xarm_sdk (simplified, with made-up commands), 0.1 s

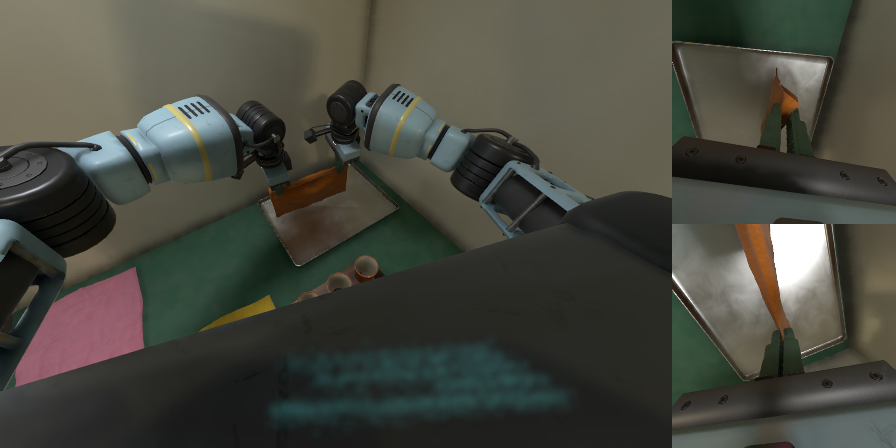R 616 -184 160, 17 2 -98, 97 17 17, 2. L 582 4 161, 18 3 -98, 97 17 18, 9. Base. Camera 115 -21 608, 56 -17 -81, -29 -96 0
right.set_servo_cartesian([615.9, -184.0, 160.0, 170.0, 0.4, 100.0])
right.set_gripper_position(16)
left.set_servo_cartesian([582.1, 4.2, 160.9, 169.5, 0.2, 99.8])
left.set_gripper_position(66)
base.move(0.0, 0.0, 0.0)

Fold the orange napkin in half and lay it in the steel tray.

right.set_servo_cartesian([643.9, -184.3, 149.4, 167.2, 0.2, 104.3])
right.set_gripper_position(23)
left.set_servo_cartesian([596.1, 0.3, 148.7, 167.0, 0.4, 104.0])
left.set_gripper_position(43)
base.move(-0.1, 0.2, 0.0)
